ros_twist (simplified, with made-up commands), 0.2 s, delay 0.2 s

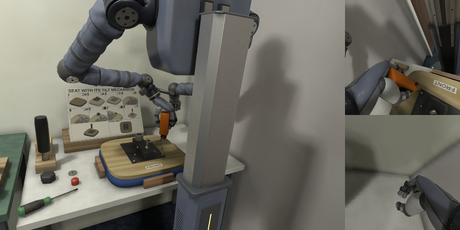R 577 -245 152, 0 0 -100, 81 -58 0, 16, tips 15 31 124, 24 63 125, 6 62 125, -10 40 66, -21 40 59. L 246 -27 226, -3 0 -100, 59 81 -2, 35, tips 16 -21 124, 21 -72 126, 4 -71 126, -12 -68 121, -28 -68 109. Base. Camera -580 408 589, 82 -47 -31, -47 -88 8

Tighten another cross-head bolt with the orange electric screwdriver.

right_twist: {linear: {x: 0.000, y: 0.000, z: 0.000}, angular: {x: 0.00, y: 0.00, z: 0.00}}
right_gripper: {position: 0.016}
right_thumb: {thumb_x: 0.000, thumb_y: 0.000, thumb_z: 0.000}
right_index: {index_x: 0.000, index_y: 0.000, index_z: 0.000}
right_middle: {middle_x: 0.000, middle_y: 0.000, middle_z: 0.000}
right_ring: {ring_x: 0.000, ring_y: 0.000, ring_z: 0.000}
right_little: {little_x: 0.000, little_y: 0.000, little_z: 0.000}
left_twist: {linear: {x: 0.000, y: 0.000, z: 0.000}, angular: {x: 0.00, y: 0.00, z: 0.00}}
left_gripper: {position: 0.021}
left_thumb: {thumb_x: 0.000, thumb_y: 0.000, thumb_z: 0.000}
left_index: {index_x: 0.000, index_y: 0.000, index_z: 0.000}
left_middle: {middle_x: 0.000, middle_y: 0.000, middle_z: 0.000}
left_ring: {ring_x: 0.000, ring_y: 0.000, ring_z: 0.000}
left_little: {little_x: 0.000, little_y: 0.000, little_z: 0.000}
cmd_vel: {linear: {x: 0.000, y: 0.000}, angular: {z: 0.00}}
